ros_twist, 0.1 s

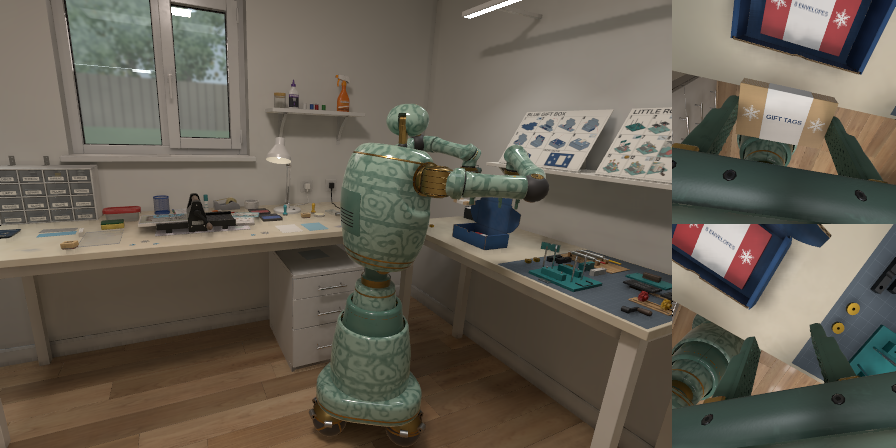R 525 -159 217, 10 9 -99, 71 -70 1, 51. L 455 24 208, 0 0 -100, 1 -100 0, 83. Base. Camera -730 -1235 501, 38 89 -26, 92 -39 4

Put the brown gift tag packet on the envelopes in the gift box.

right_twist: {linear: {x: 0.000, y: 0.000, z: 0.000}, angular: {x: 0.00, y: 0.00, z: 0.00}}
right_gripper: {position: 0.051}
left_twist: {linear: {x: 0.000, y: 0.000, z: 0.000}, angular: {x: 0.00, y: 0.00, z: 0.00}}
left_gripper: {position: 0.080}
cmd_vel: {linear: {x: 0.037, y: -0.004}, angular: {z: -0.06}}
